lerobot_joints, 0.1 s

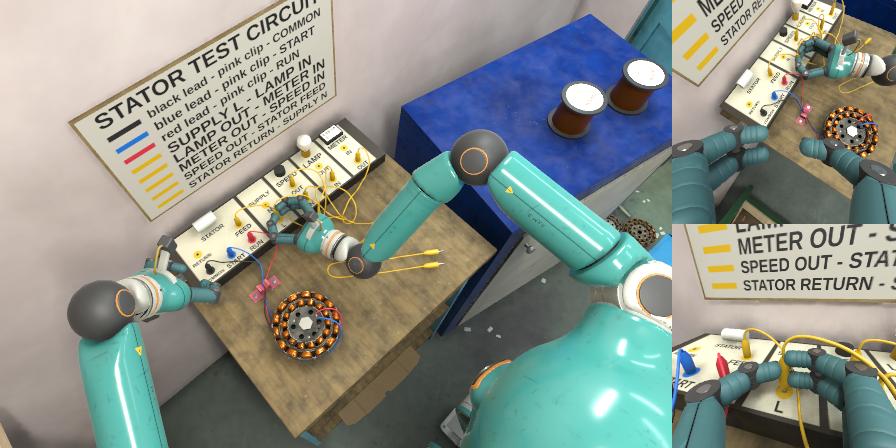R joints 129 33 -125 95 5 -70 -135, 708 -10 66, 98 14 -12, 15 -99 4, 3, tips 0 -11 130, 12 8 131, -12 10 130. L joints 115 71 -60 73 -68 84 -125, 637 214 216, 23 -46 -86, -92 -39 -4, 29, tips 0 24 130, 12 -23 131, -12 -22 131. Torso joints 386. Base. Camera 253 241 942, 34 -32 -88, -73 -68 -3
{"right_j1.pos": 128.5, "right_j2.pos": 33.2, "right_j3.pos": -124.9, "right_j4.pos": 95.4, "right_j5.pos": 5.2, "right_j6.pos": -70.4, "right_j7.pos": -135.0, "right_grip.pos": 2, "right_thumb_x.pos": 0.0, "right_thumb_y.pos": -11.0, "right_thumb_z.pos": 129.6, "right_index_x.pos": 11.5, "right_index_y.pos": 8.1, "right_index_z.pos": 130.5, "right_middle_x.pos": -11.5, "right_middle_y.pos": 10.4, "right_middle_z.pos": 130.2, "left_j1.pos": 114.6, "left_j2.pos": 70.7, "left_j3.pos": -60.2, "left_j4.pos": 72.7, "left_j5.pos": -68.4, "left_j6.pos": 84.1, "left_j7.pos": -125.1, "left_grip.pos": 23, "left_thumb_x.pos": 0.0, "left_thumb_y.pos": 23.7, "left_thumb_z.pos": 129.7, "left_index_x.pos": 11.5, "left_index_y.pos": -22.9, "left_index_z.pos": 131.1, "left_middle_x.pos": -11.5, "left_middle_y.pos": -22.3, "left_middle_z.pos": 130.6, "t1.pos": 386.4, "forward.pos": 0.0, "left.pos": 0.0, "turn_left.pos": 0.0}

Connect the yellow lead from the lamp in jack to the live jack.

{"right_j1.pos": 127.6, "right_j2.pos": 32.8, "right_j3.pos": -125.1, "right_j4.pos": 95.1, "right_j5.pos": 4.6, "right_j6.pos": -70.6, "right_j7.pos": -134.5, "right_grip.pos": 0, "right_thumb_x.pos": 0.0, "right_thumb_y.pos": 7.3, "right_thumb_z.pos": 115.6, "right_index_x.pos": 11.5, "right_index_y.pos": -5.8, "right_index_z.pos": 120.7, "right_middle_x.pos": -11.5, "right_middle_y.pos": -5.9, "right_middle_z.pos": 120.8, "left_j1.pos": 114.7, "left_j2.pos": 70.6, "left_j3.pos": -60.2, "left_j4.pos": 72.5, "left_j5.pos": -68.4, "left_j6.pos": 84.2, "left_j7.pos": -125.2, "left_grip.pos": 23, "left_thumb_x.pos": 0.0, "left_thumb_y.pos": 23.2, "left_thumb_z.pos": 129.7, "left_index_x.pos": 11.5, "left_index_y.pos": -23.0, "left_index_z.pos": 131.0, "left_middle_x.pos": -11.5, "left_middle_y.pos": -22.2, "left_middle_z.pos": 130.5, "t1.pos": 386.2, "forward.pos": -0.1, "left.pos": 0.0, "turn_left.pos": 0.0}
